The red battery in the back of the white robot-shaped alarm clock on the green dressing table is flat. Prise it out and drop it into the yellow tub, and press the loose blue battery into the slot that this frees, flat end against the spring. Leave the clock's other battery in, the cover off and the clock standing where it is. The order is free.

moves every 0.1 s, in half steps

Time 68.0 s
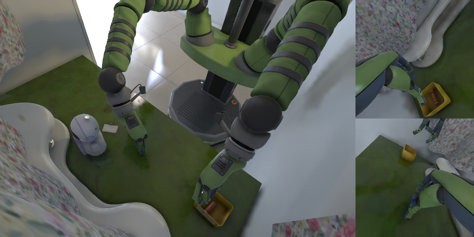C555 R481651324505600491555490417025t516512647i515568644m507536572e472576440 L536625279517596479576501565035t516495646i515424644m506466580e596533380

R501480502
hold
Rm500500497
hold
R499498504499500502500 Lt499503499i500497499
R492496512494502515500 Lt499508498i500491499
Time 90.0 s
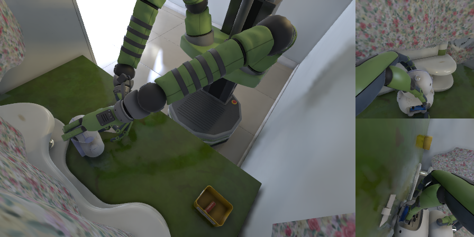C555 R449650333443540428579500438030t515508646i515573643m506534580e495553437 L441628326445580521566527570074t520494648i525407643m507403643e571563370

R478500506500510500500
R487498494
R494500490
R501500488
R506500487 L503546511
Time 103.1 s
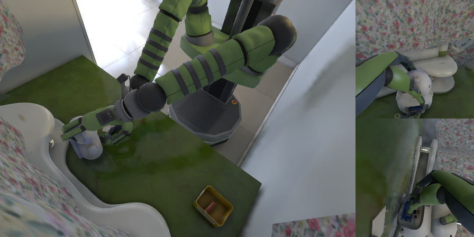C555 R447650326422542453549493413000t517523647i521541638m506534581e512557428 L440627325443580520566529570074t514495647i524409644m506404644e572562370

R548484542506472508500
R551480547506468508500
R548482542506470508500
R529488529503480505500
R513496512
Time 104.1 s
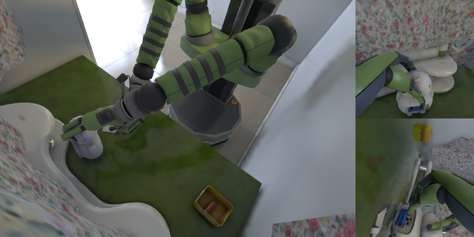C555 R458646333431540440566500425009t516520647i519554642m506533581e509546436 L440627325444580520566529570074t515495647i524409644m506404644e572562370

Rt498488499i495525503 L503490505501500498500
Rt499491499 L502488507503498497500
Rm500501500 L502486509504498495500
Rt499497499 L503488511506496493500
L503492511506496493500
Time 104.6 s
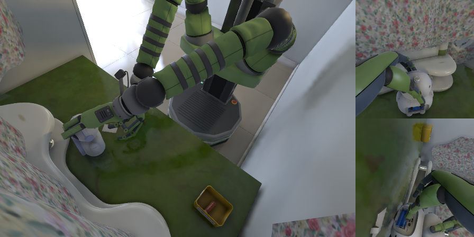C555 R458646333431540440566500425027t516510646i515572644m506533581e509546436 L441625327447582522566524572074t515496647i523409644m506404644e570560374

Rt499499500 L503494511506496493500
Rt499498500 L504498509504498495500
L504500507504498495500
L503504505
L501504504
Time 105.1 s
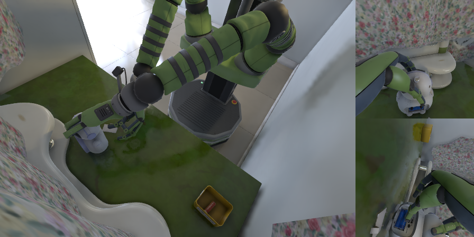C555 R458646333431540440566500425029t516509646i515572644m506533581e509546436 L441626328449583524565519573074t515496647i523409644m506404644e567557377

L501504502
hold
hold
R498508501502486501500 L503524503
R495518496502472501500 L503544503
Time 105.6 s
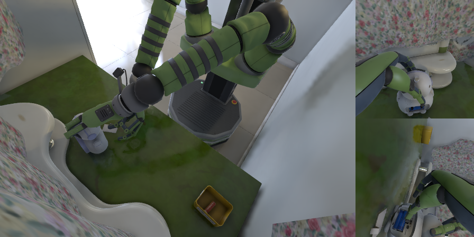C555 R458647333434540437569500428029t516509646i515572644m506533581e508547436 L441627328449583523565520574074t516496647i524409644m506404644e567558377

R482522483500470500500 L503546503
R474522468500478500500 Lt500459500i497536493m499522497
R474514468
R480504476500498500500 L503542505
R486496484 L504542507
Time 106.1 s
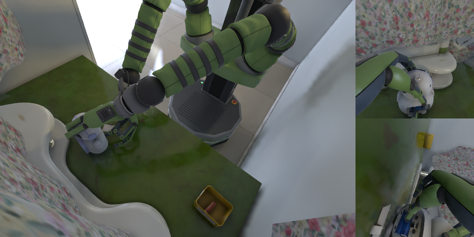C555 R454651327442540429578501437029t516509646i515572644m506533581e498554435 L442627328447582522564521573074t518496647i525409644m507405644e568559375

R489492489
R490490493t498500500 L504542507
R491488495500500500500
R491488495t496500500
Rt495500500
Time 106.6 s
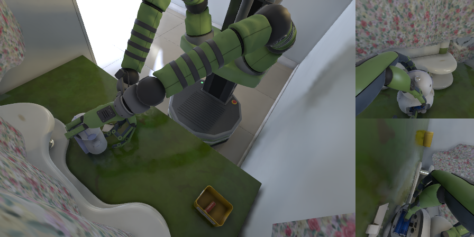C555 R453650326442541430577500436029t519509646i515572644m506534581e498554435 L441627328447582522564522574074t518496647i525409644m507404644e569559375

Rt493500499
hold
Rt493499499
R493492496t492499499
R490492491
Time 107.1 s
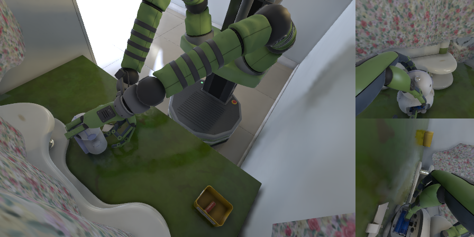C555 R452650326442541430577500436028t517510646i515572644m506534581e497554435 L441627328447582522564522574074t518496647i525409644m507404644e569559375

R488492490t492498499
Rt492498499
hold
Rt492497499
Rt492497499
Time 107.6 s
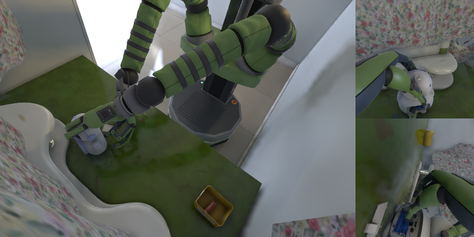C555 R452650326442542430577500436028t516510646i515572644m506534581e497554435 L441627328447582521564522574074t518495647i525408644m507404644e568559375

Rt491497499
R489492495
R488492492
hold
hold
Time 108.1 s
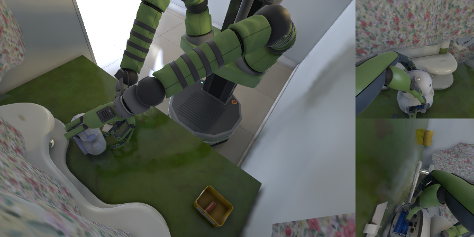C555 R452650325442542430577500436029t516509646i515572644m506534581e497555435 L441627328447582521564523574074t517495647i525408644m507403644e568559375

Rt491497499
hold
hold
R515496500t491491498i500506500 L506542510
R537500508t490484496i500511500 L504542509
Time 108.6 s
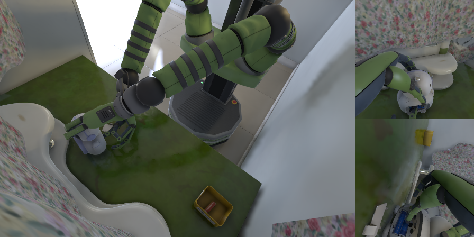C555 R453650325442541430577500436035t512505645i515576644m506534581e498554435 L441627328447582521564523573074t517495647i525408644m507404644e568559375

R544496527499502502500t492481495i500512500 L502542509
R537490548500506500500t501491498
R528476564500514500500t506499500e540450519 L504542509
R524472569500516500500t507503501
R518478548499512502500t504503501
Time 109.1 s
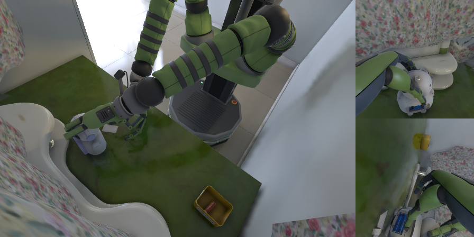C555 R461646337436541435572500430050t514495644i515586644m506534581e506545438 L441627327447582522564522574074t517495647i525408644m507404644e568559375

hold
R501498504500502500500
hold
hold
R476510483500492500500t500506501i500494500 L504548509
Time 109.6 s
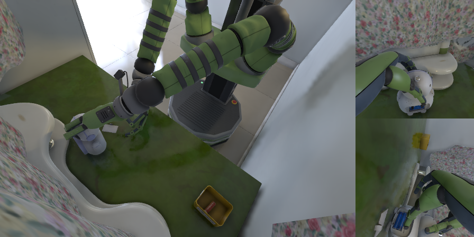C555 R461645339435540435571500429049t515496644i515585644m506534581e507543439 L441627327447582522564522574074t517495647i525408644m507404644e568559375

R449522467501482498500t500511502i500489500 L506552510
R437530458501478498500t500512502i500488500 L504554509
R449526461500478500500t500511502i500490498m501500498
R464514471500482500500t500501500i500499500m501499500 L505554512
R473506484500486500500i500500501
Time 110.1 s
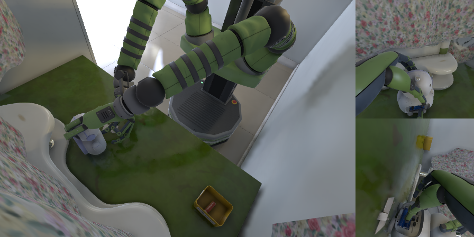C555 R450651330446541426581500441032t516507646i515573643m507535581e494554437 L441628327446582522564523574074t518495647i526408644m507403644e568559375

R482498491t499501500i500498500m500499498 L506554514
R488496490t499502500i500499500m500499500 L506554514
R488492490i500498500m500499500 L508554517
R493492490t498504501i500498500m500499497
Rm500500496
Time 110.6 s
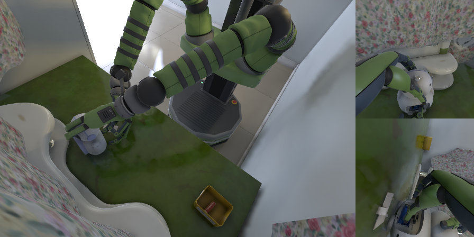C555 R449650329447541426581500442031t519506646i515570644m507534579e492555437 L441628328446582521563523574074t518494647i526407643m507403644e569559375

Rt496503500i500502500m500500501
Rt495504500
Rt495505500m500500502
Rt494505500m500499501
R504496495498498501500t493497499i500507500 L504552514
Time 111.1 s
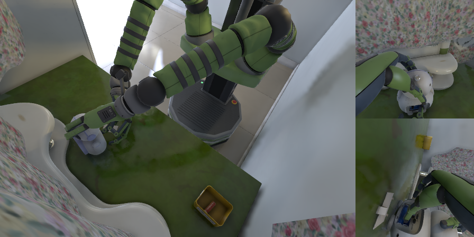C555 R449650329447542426581500441031t518507646i515572644m506534580e492555437 L441628328446582521563523574074t518494647i526407643m507403644e569559375

R519500497498504501500t492490498i500513500 L501552511
R533498507500508500500t493487497m500500501 L502552509
R539494525500510500500t495488497 L502552509
R538484542500512500500t500496499i500502500
R539474552500516500500t503500500e551448516 L502552509
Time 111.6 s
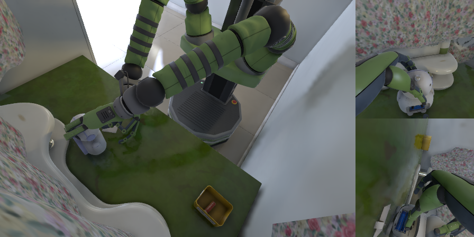C555 R456648334441541430576500435050t512495644i515585644m506534581e498550438 L441628327446582521564522574074t519494647i526407643m507403644e568559375

R535472545500516500500e550452516
hold
R506496510
hold
hold
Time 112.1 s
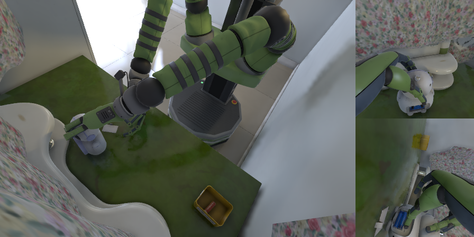C555 R460646338437541434572500431048t515497644i515585644m506534581e504544440 L441628327446582522564522574074t519494647i526407643m507403644e568560375

R501492511t500497499i500503500 L502540507t499470501i496529496m499518498
R502488523t500492498i500508500 L500528506t499490501i499510500m500506500
R504482532t500489501i500513500 L501514504t500501500i500499500m500499500
R505484535t500484499i500516500 L501502502t500501500i500499500
R507480535t500481496i500517500 L501500502t499501500i500499500m500499500
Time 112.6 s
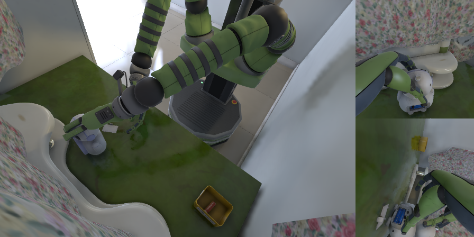C555 R460643344437541434572500431070t515483644i515602644m506534581e504540443 L441628327449583523565520573080t519497647i526405643m508401644e567559376

R506482537t500486496 L501496502t499501500i500499500m500498500
R507482535 L513482499t499507498i499495500m499495500
R505484535 L522466494t498517498i498489500m499489500
R505482535 L530452490t497524496i498486500
R505484533 L532450488t498523495
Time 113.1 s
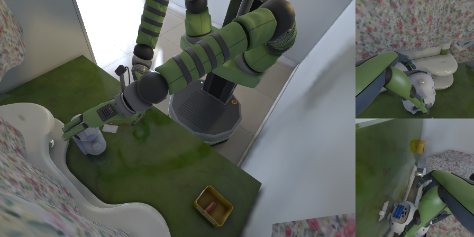C555 R461639352437541434573500431085t515472641i515610644m506534581e504534449 L445621326449583523565519573111t517517644i524391643m507390644e570555376

R504490522 L534450491t498515496i499496500m499499500
R501496511 L539452494499500502500
L551454504499500504500
L559456512496498505500
L546470515
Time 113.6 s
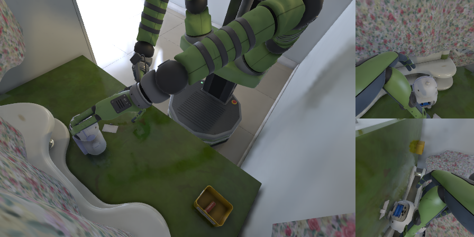C555 R462638354437541434573500431085t515472641i515610644m506534581e504532451 L456610325447582522564522574118t515527641i523390643m506390644e581545376

hold
hold
hold
hold
hold
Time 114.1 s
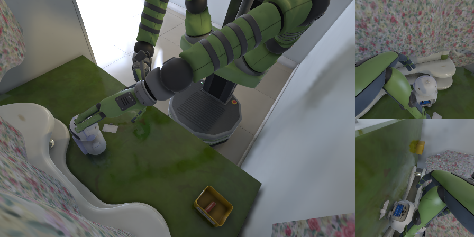C555 R461638354437541434572500431085t515472641i515610644m506534581e504532451 L457610326447582522564522574118t515528641i523390643m506390644e584543376

hold
hold
hold
hold
hold
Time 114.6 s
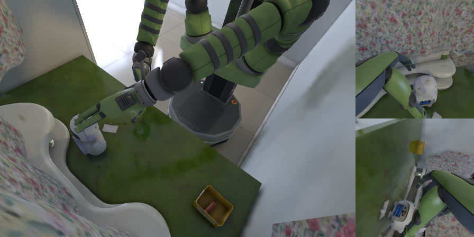C555 R461638354437541434572500431085t515472641i515610644m506534581e504532451 L457610326447582522564522574118t515528641i523390643m506390644e584543376

hold
hold
hold
hold
hold
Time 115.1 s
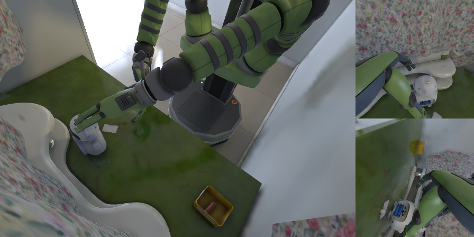C555 R461638354437541434572500431085t515472641i515610644m506534581e504532451 L457610326447582522564522574118t515528641i523390643m506390644e584543376

hold
hold
hold
hold
hold
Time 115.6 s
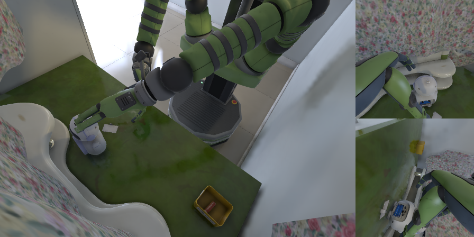C555 R461638354437541434572500431085t515472641i515610644m506534581e504532451 L457610326447582522564522574118t515528641i523390643m506390644e584543376

hold
hold
hold
hold
hold
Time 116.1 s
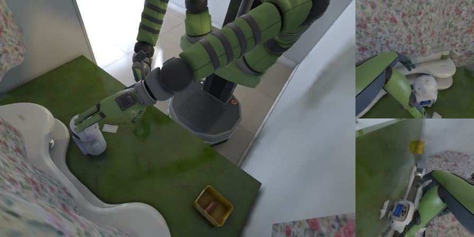C555 R461638354437541434572500431085t515472641i515610644m506534581e504532451 L457610326447582522564522574118t515528641i523390643m506390644e584543376

hold
hold
hold
hold
hold
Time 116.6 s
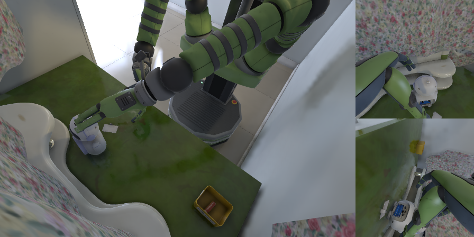C555 R461638354437541434572500431085t515472641i515610644m506534581e504532451 L457610326447582522564522574118t515528641i523390643m506390644e584543376

done
